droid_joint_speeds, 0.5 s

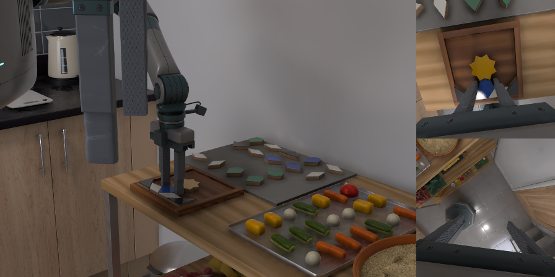R joints -2 120 8 124 118 -78 34, 404 -446 1331, 0 0 -100, 0 -100 0, 128. L joints 61 77 -111 123 52 -55 104, 330 438 891, 0 1 -100, 70 -72 -1, 46. Torso joints 916. Base. Camera 521 -952 1487, -7 95 -32, 100 7 1

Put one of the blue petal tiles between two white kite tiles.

[0.00, 0.00, 0.00, 0.00, 0.00, 0.00, 0.00, 0.00, 0.01, 0.01, 0.01, 0.01, 0.01, -0.01, 0.01, 0.52, 0.000, 0.000, 0.000, 0.000]
